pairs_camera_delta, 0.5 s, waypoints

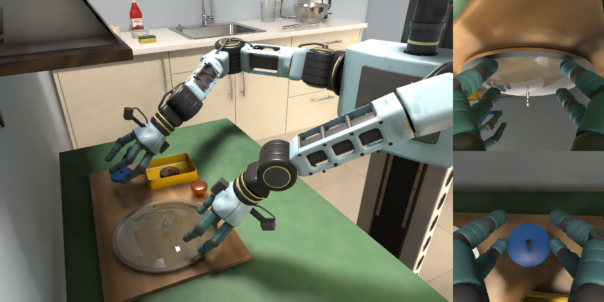R -259 39 803, -72 70 -1, -43 -43 80, 43, tips 19 -30 131, 19 30 131, -19 32 132, -19 -32 132. L -48 156 682, -61 60 52, -25 47 -84, 64, tips 18 41 131, 19 -40 131, -19 -42 131, -19 41 131. Base. Camera 512, -2 -88 -48

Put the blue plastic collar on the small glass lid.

R: position x=+72 y=+56 z=-106 rotation rx=-0.4 ry=-17.0 rz=-10.4 thumb thumb_x=+0 thumb_y=+0 thumb_z=+0 index index_x=+0 index_y=+0 index_z=+0 middle middle_x=+0 middle_y=-10 middle_z=-2 ring ring_x=+0 ring_y=+11 ring_z=-2 | L: position x=+0 y=+8 z=+4 rotation rx=-0.4 ry=+0.2 rz=-0.2 grip=+3 thumb thumb_x=+0 thumb_y=+1 thumb_z=+0 index index_x=+0 index_y=-1 index_z=+1 middle middle_x=+0 middle_y=+1 middle_z=+0 ring ring_x=+0 ring_y=+0 ring_z=+0 | base forward=+0 left=+0 turn_left=+0.0
